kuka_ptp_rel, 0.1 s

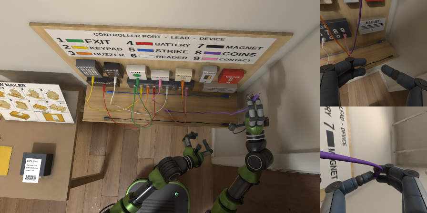R joints 23 5 124 59 -41 -58, 595 -298 559, 57 29 77, -81 2 59, 0, tips 0 -8 126, 12 8 130, -12 11 131. L joints -45 2 106 27 -51 81, 501 -193 187, 77 -32 -54, -42 -91 -6, 29, tips 0 24 129, 12 -22 130, -12 -23 130. Torso joints 691. Base. Camera 394 -37 1268, 22 3 -98, 5 -100 -2

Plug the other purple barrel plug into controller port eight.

R: PTP_REL {A1 0.18, A2 0.83, A3 0.40, A4 -0.47, A5 -0.85, A6 1.01}
R: GRIP(0.0)
L: PTP_REL {A1 -0.98, A2 0.67, A3 -1.21, A4 -0.31, A5 1.23, A6 0.89}
L: GRIP(30.9)
